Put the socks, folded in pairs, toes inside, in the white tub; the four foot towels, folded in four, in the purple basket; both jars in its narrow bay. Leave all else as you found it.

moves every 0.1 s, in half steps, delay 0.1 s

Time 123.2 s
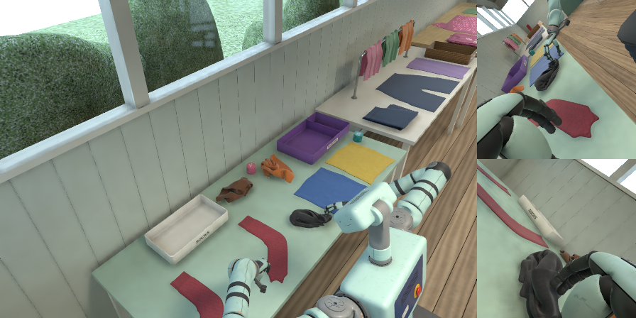C536 R596804543457590509412456518041t512512605i518566605m503566605e688728523 L508782449506599509448510416048t513491605i518430605m504431605e490728355

hold
hold
R491496504500504494500t500496500i500504500m500504500
R483492505497506488500t500498500i500502500m500502500
R482492501496504486500t500495500i500505500m500505500
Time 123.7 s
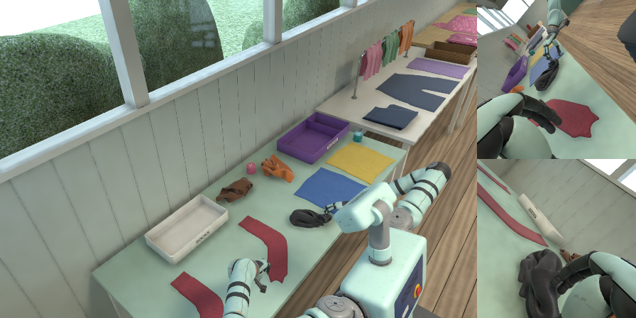C536 R596804543458590510412457519044t512511604i518567605m503567605e688728523 L508782449506599509447510416048t513491605i518430605m504431605e490728355

R485496498497502488500
R487500499497504488500
R488506501497504490500
R490512501497504490500
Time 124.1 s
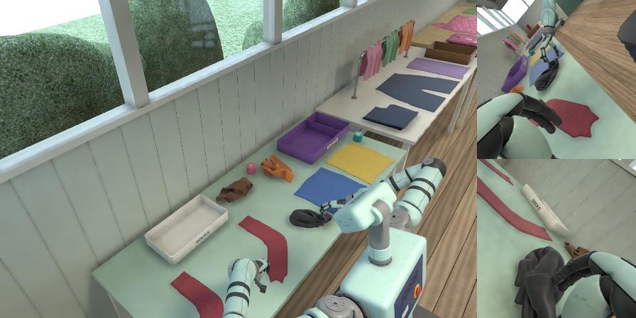C536 R592803544468595508408467523054t512506605i518572605m503572605e684725526 L508782449506599509448510416048t513491605i518430605m504431605e490728355

R492514502497504490500
R494518502498502492500
R496520501498502494500
R498514501
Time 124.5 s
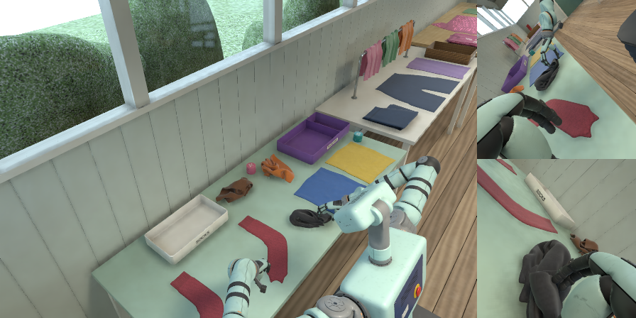C536 R590806545475597507407474525054t512506605i518573605m503573605e680726530 L508782449506599509448510416048t513491605i518430605m504431605e490728355

hold
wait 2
Rt500502500i500499500m501499500
Rt501508500i500495500m501498500
Rt500502500i500499500m500499500
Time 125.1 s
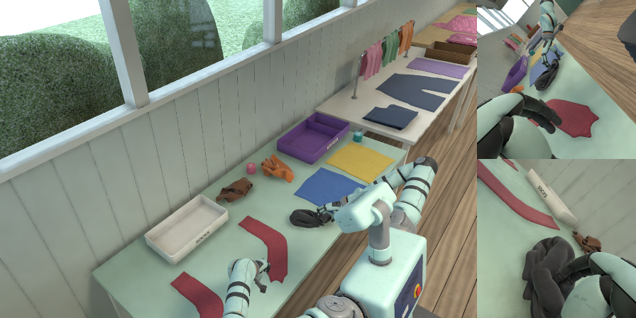C536 R589808545477597507407476526054t512506605i518573605m503573605e679727531 L508782449506599509448510416048t513491605i518430605m504431605e490728355

Rt500508500i500495500m500497500
Rt500501500i500498500
Rt500502500m500499500
Rt500508499i500494500m500496500
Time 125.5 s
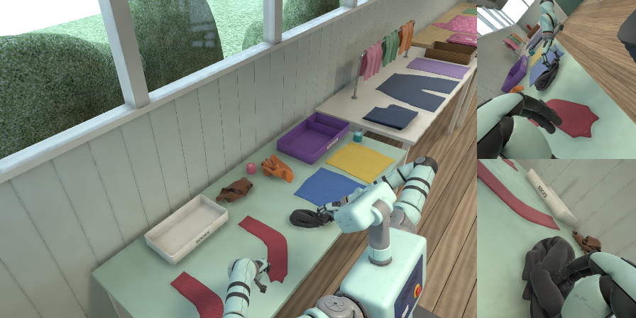C536 R589808545477597507407476526045t513512605i518569605m503571605e679727531 L508782449506599509448510416048t513491605i518430605m504431605e490728355

Rt501515498i500490499m500494499
Rt501516497i499489499m500493499
Rt501514497i499489498m500493499
Rt501510497i500491498m500493499
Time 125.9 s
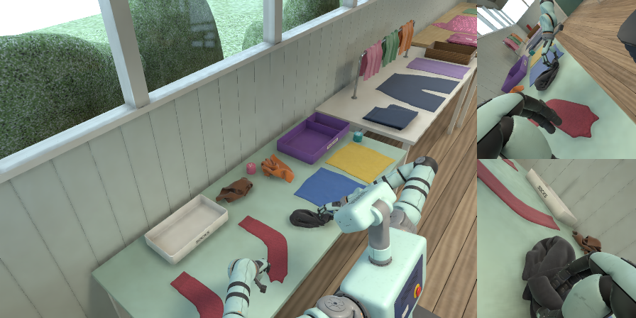C536 R589808545477597507407476526023t514526603i517559605m504564605e679727531 L508782449506599509448510416048t513491605i518430605m504431605e490728355

Rt500506499
Rt500505499i500495499m500495499
Ri500495500m500496500
Rt500505499m500496500
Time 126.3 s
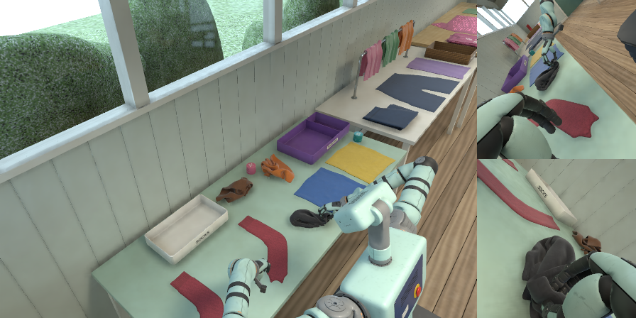C536 R589808545477597507407476526009t514533601i518552603m504557604e679727531 L508782449506599509448510416048t513491605i518430605m504431605e490728355

Rt500505499i500495499m500496500
Rt500506498i500494498m500496499
Rt500507498m500496499
Ri499494498
hold
Ri499493499m500497500
Rt501507497i500493498
Ri500492498
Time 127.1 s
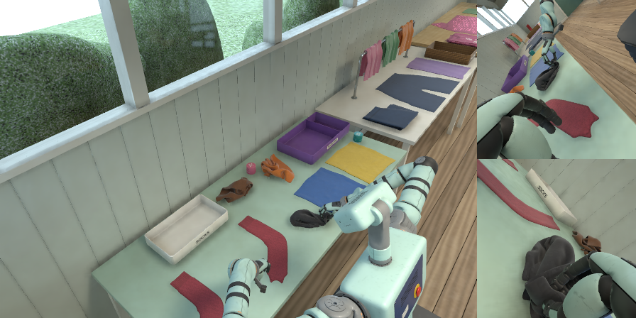C536 R589808545477597507407476526005t513534602i517551604m503553604e679727531 L508782449506599509448510416048t513491605i518430605m504431605e490728355

Rt501509497m500496499
hold
Ri500492497
Rm500496499
hold
R500488500501500502500
R495466503502502506500
R489454505503502510500t501510496i499491497
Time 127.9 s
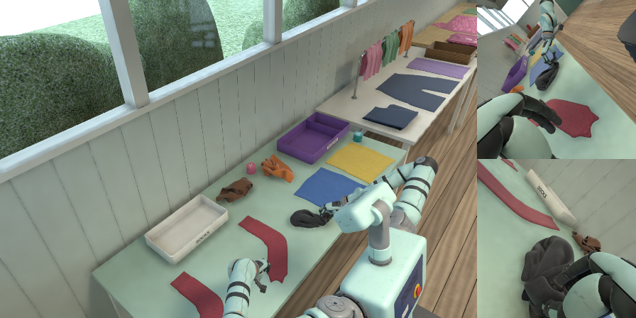C536 R589807545476597507407475526004t514534602i518550604m503551605e679726531 L508782449506599509448510416048t513491605i518430605m504431605e490728355

R485450506503502510500
R482452509503502510500
R478454512502504508500m501496498
R477454514502506506500
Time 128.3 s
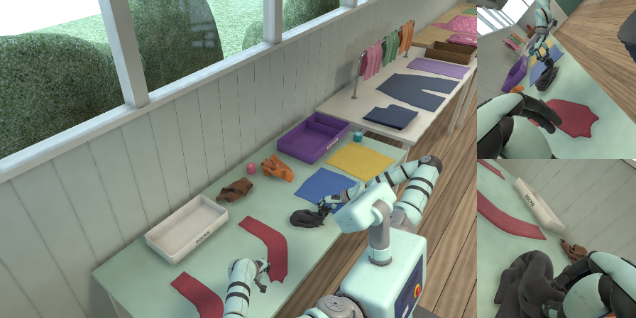C536 R586796547470595509409468527004t513534602i517550605m503551605e681723528 L508782449506599509448510416048t513491605i518430605m504431605e490728355

R473456515503508505500
R469458516503510505500
R465460517502510506500
R462462520501512504500
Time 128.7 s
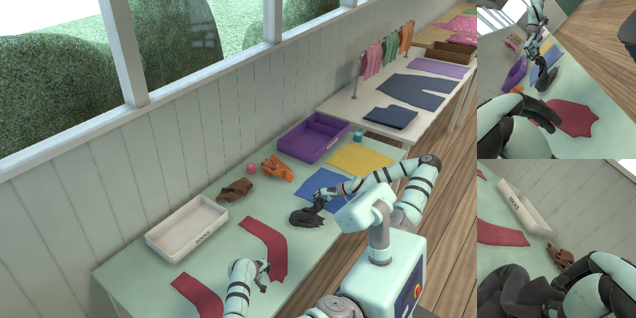C536 R580788550467594512412465531004t513534602i517550605m504551605e680722529 L508782449506599509448510416048t513491605i518430605m504431605e490728355

R460466521501514502500
R460472523502514501500
R459476523502514501500
R457478524500514500500
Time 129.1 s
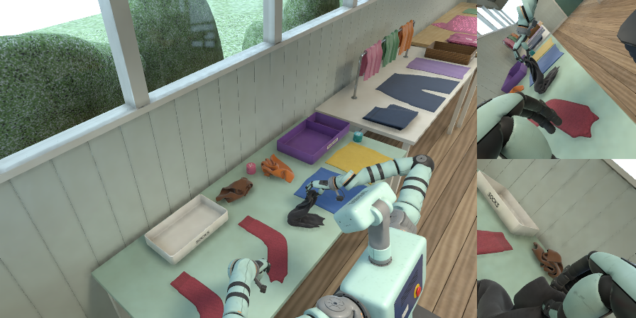C536 R571779556467593516416463541004t513534602i517550605m504551605e675726534 L508782449505599509448510416048t513491605i518430605m504431605e490728355

R455480524499516498500
R455486524499516498500
R455490526499516498500
R453494527499516496500
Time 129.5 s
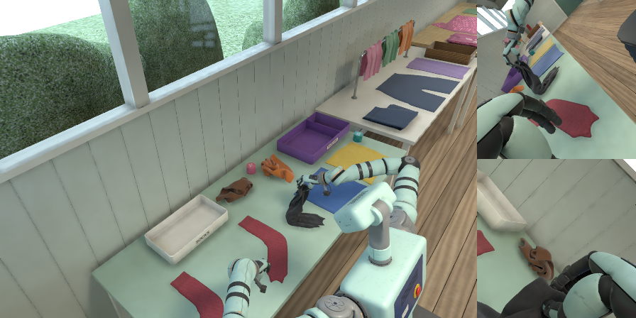C536 R560775561470594519421465550004t513534602i517550605m504551605e666733541 L508782449505599509448510416048t513491605i518430605m504431605e490728355

R453500525497518497500
R453504525497518497500
R455508526497518495500
R455512526497520495500
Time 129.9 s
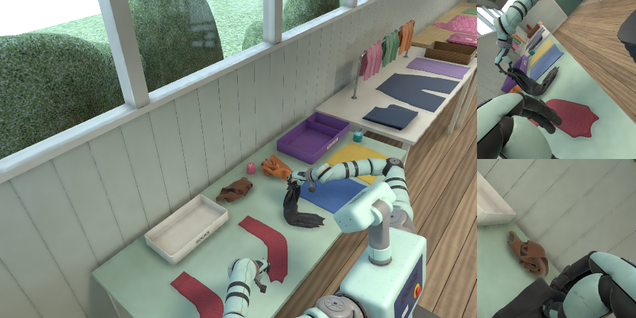C536 R550775568476595520427469561004t512534602i517550605m504551605e652739547 L508782449505599509448510416048t513491605i518430605m504431605e490728355

R455514526497520495500
R457518526497518495500
R459522525497516495500
R461526525495516495500
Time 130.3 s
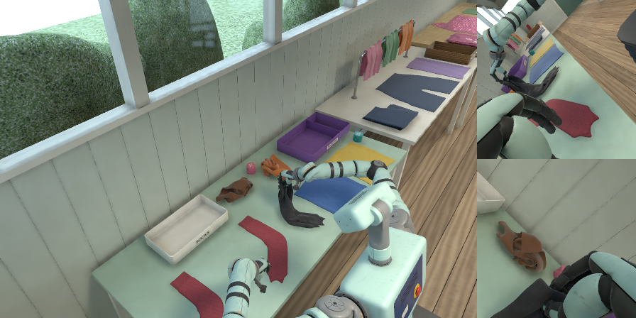C536 R540778574484597518435475572004t512534602i517549605m504551605e637744549 L508782449505599509448510416048t513491605i518430605m504431605e490728355

R463532524495516495500
R465536524495516495500
R465538526495516497500
R470542527495514497500
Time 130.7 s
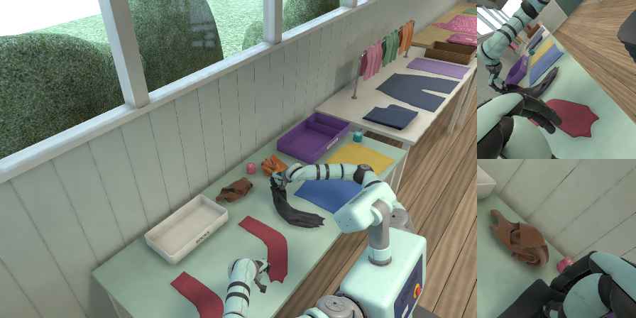C536 R531785579490598515444482581004t512534602i517549605m504551605e623748549 L508782449505599509448510416048t513491605i518430605m504431605e490728355

R472546526495512497500
R474548526495510497500
R476550525495510497500
R477554524495508497500
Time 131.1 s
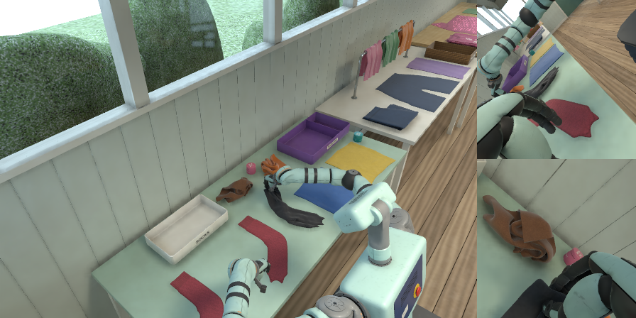C536 R524795585494599510451489586004t512534602i517549605m504551605e612753546 L508782449505599509448510416048t513491605i518430605m504431605e490728355

R477556524495508497500
R484544519498506499500
R494522508
hold
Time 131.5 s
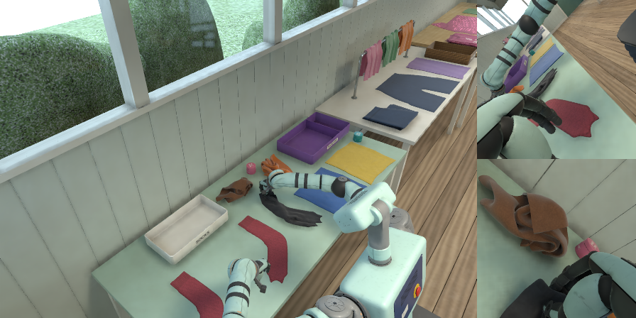C536 R519805589497600506455494589004t512534602i517549604m504551605e601758541 L508782449505599509448510416048t513491605i518430605m504431605e490728355

hold
hold
L520504528500498500500t500502500i500498500m500498500
L537508556500496500500t500503500m500497500
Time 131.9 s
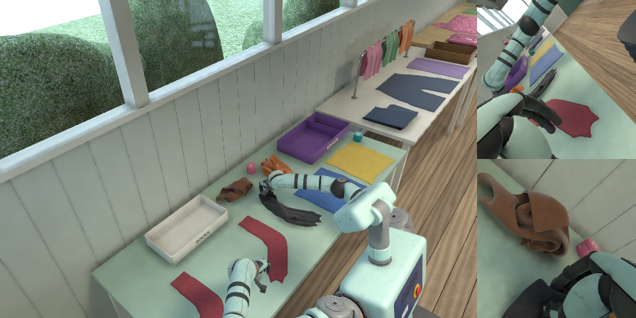C536 R519807590497600506456493589004t512534602i517549604m504551605e601758541 L508782449506599509448510416048t513491605i518430605m504431605e490728355

L542508566500496500500t500503500i500497500m500496500
L544508565501496502500
L543510563501494502500t500503500i500497500m500497500
L543510563500494500500
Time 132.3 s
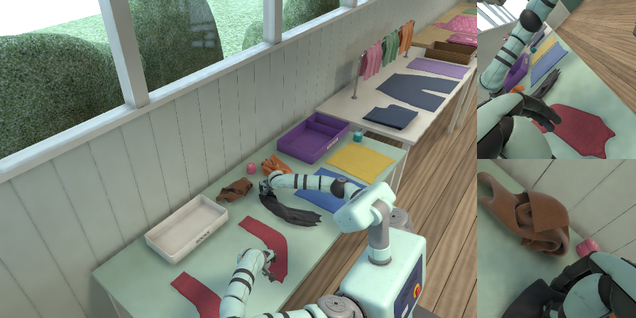C536 R519807590497600506456493589004t512534602i517549604m504551605e601758541 L516784462505600508450510414054t513494605i518427605m504427605e484730370

L544510565500496500500t500504500i500497500m500497500e494492588
L544512565501494502500i500497500e500490589
L544512565501494502500t500503500i500497500m500497500
L543512563501494502500t500503500i500497500m500497500
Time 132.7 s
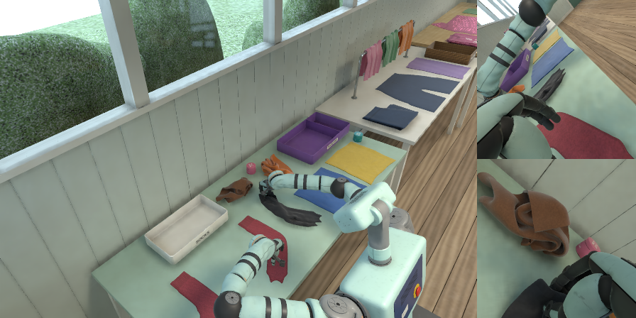C536 R519807590497600506456493589004t512534602i517549604m504551605e601758541 L524786475505600507453509412060t513497605i518424605m504424605e482729389

L541512564501494502500m500497500
L541512564501494502500t500503500i500497500m500497500
L543514563501494502500
L543514563500494500500t500503500i500497500m500497500
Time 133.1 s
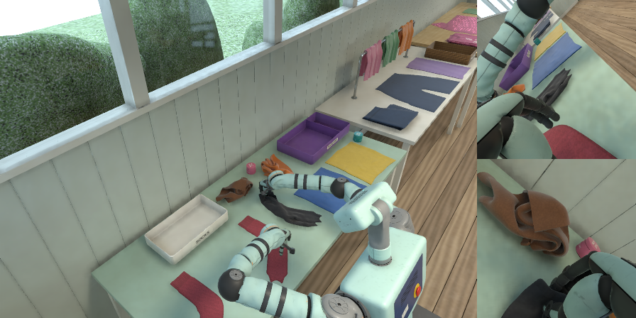C536 R519807590497600506456493589004t512534602i517549604m504551605e601758540 L533788489503600506457507410067t513500605i518421605m504421605e485729407

L544514565500492500500
L544514567501492502500t500503500i500497500m500497500
L545514569499492502500
L546516573499490502500t500502500i500498500m500497500
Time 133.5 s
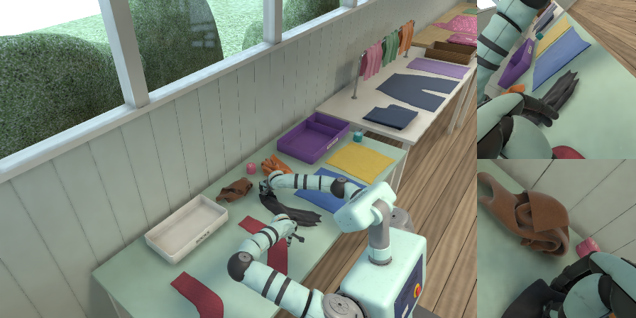C536 R519807590497600506456493589004t512534602i517549604m504551605e601758540 L544792506502600505462505408074t512504605i518417605m504418605e492731425

L548518572499490502500
L548518572498490501500t500502499i500498500m500497500e562512571
Re499494502 L545518571498490501500
L544520567501490502500t500502499i500498500m500498500
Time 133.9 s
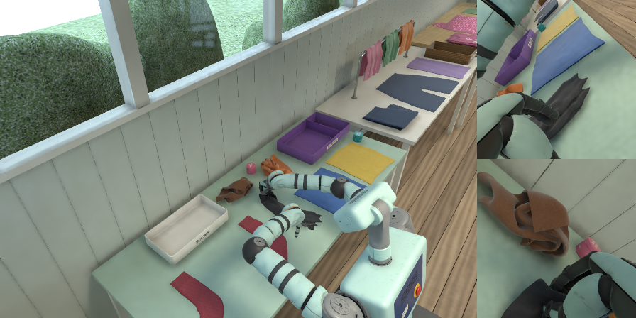C536 R519807590497600506456493589004t512534602i517549604m504551605e601758541 L554796522501600502469502405079t512506605i518415605m503415605e505734441

L541518564501492502500
L537518554501494502500
L523512531501496502500e535538524
Le503548503
